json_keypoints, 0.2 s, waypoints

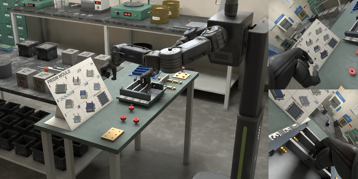R 539 -1 880, 2 -2 -100, 100 2 2, 9, tips 12 27 104, 20 48 106, 4 48 105, -8 36 47, -18 35 42. L 532 404 1081, 0 -1 -100, -97 26 0, 11, tips 14 -23 91, 14 -56 92, 6 -37 62, -8 -34 56, -18 -33 50. Base. Camera -427 1887 1815, 44 -80 -41, -88 -48 -1
{"right": {"points": [536.4, 1.4, 999.7, 525.0, -1.6, 879.4, 553.6, -1.0, 880.1], "thumb": [12.2, 26.9, 104.3], "index": [20.3, 48.2, 105.6], "middle": [3.6, 48.0, 105.3], "ring": [-8.1, 35.7, 46.7], "little": [-18.4, 35.2, 42.4]}, "left": {"points": [532.3, 405.3, 1200.5, 517.4, 408.4, 1080.5, 547.3, 400.5, 1080.6], "thumb": [14.1, -23.1, 90.6], "index": [14.3, -56.4, 91.5], "middle": [5.7, -36.9, 61.8], "ring": [-8.2, -33.9, 55.7], "little": [-18.0, -32.7, 49.7]}, "base": [0.0, 0.0, 0.000]}

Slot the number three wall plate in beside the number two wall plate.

{"right": {"points": [537.1, 1.1, 1013.0, 519.2, -2.2, 892.6, 560.6, -1.3, 893.5], "thumb": [12.1, 20.9, 104.4], "index": [20.3, 57.2, 105.7], "middle": [4.6, 56.0, 105.3], "ring": [-8.1, 33.7, 49.8], "little": [-17.4, 33.2, 44.4]}, "left": {"points": [532.3, 404.9, 1200.7, 517.3, 408.2, 1080.7, 547.5, 400.2, 1080.7], "thumb": [14.2, -23.2, 90.6], "index": [14.3, -56.6, 91.6], "middle": [5.7, -37.0, 61.9], "ring": [-8.2, -34.0, 55.3], "little": [-17.8, -32.7, 49.8]}, "base": [0.1, -0.1, 0.000]}
